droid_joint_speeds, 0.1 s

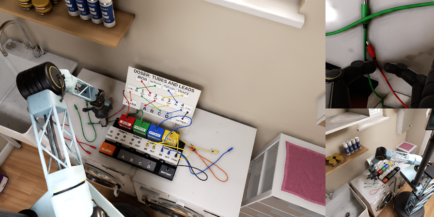R joints -63 68 -18 95 37 20 -24, 507 493 12, 7 -3 -100, 70 71 2, 15, tips 0 -20 157, 30 123 159, 0 19 160, -30 124 157. Torso joints 762. Base. Camera 169 -161 1401, 39 28 -88, 64 -76 5

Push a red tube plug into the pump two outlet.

[0.03, 0.03, 0.01, -0.03, 0.00, -0.01, -0.01, 0.90, 0.000, 0.000, 0.000, 0.000, 0.000, 0.000, 0.000, 0.000, 0.000, 0.000, 0.000, 0.000, 0.000, 0.000, 0.000, 0.00]
